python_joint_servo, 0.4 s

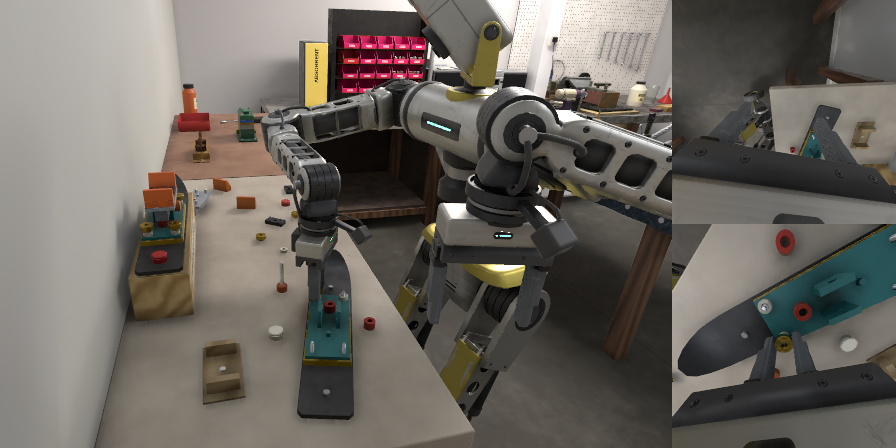R joints 80 8 -91 95 79 -88 -54, 377 40 47, 0 0 -100, 63 77 0, 23. L joints 124 86 -105 116 101 -106 96, 333 391 217, 0 0 -100, 90 -43 0, 88. Torso joints 420. Base. Camera 663 697 514, -40 -81 -42, -91 42 3
right.servo_j([1.388, 0.148, -1.596, 1.661, 1.387, -1.535, -0.935])
right.gripper.move(0.023)
left.servo_j([2.168, 1.493, -1.834, 2.021, 1.757, -1.852, 1.673])
left.gripper.move(0.088)
torso.move(0.420)
base.move(0.000, 0.000, 0.000)

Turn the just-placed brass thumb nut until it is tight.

right.servo_j([1.338, 0.153, -1.542, 1.673, 1.335, -1.581, 0.044])
right.gripper.move(0.000)
left.servo_j([2.169, 1.493, -1.833, 2.021, 1.758, -1.853, 1.673])
